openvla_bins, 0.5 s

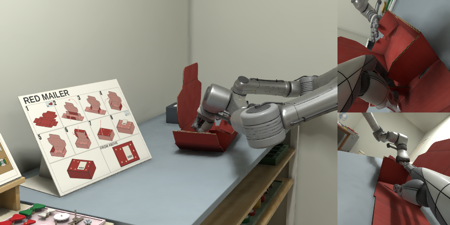R 239 86 2010, -21 93 -30, -35 -35 -87, 60, tips 26 88 116, 36 161 95, 6 168 107, -25 160 101. L 96 102 1755, -49 82 30, -23 21 -95, 0, tips 18 -41 121, 20 -55 122, 7 -48 68, -11 -46 60. Camera 1259, 0 -98 -21

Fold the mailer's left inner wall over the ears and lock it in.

122 140 128 128 128 128 114 128 128 128 128 124 133 128 128 128 128 128 128 128 128 128 128 128 128 0 128 128 128 128 128 128 128 128 128 128 128 128
